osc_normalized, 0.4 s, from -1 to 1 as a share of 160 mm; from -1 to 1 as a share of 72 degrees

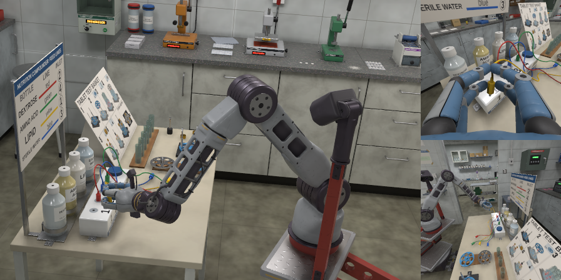R 871 323 150, 91 -31 -27, -33 -94 -4, 0, tips 19 -7 146, 18 6 146, -18 14 146, -18 -14 146. Base. Camera -1 1514 1025, 38 -82 -42, -89 -45 7

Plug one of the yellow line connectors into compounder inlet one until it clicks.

[-0.273, -0.167, 0.127, 0.204, 0.194, -0.172, 1.00, 0.000, 0.000, 0.000, 0.000, 0.000, 0.000, 0.000, 0.000, 0.000, 0.000, 0.000, 0.000, 0.000, 0.000, 0.000]
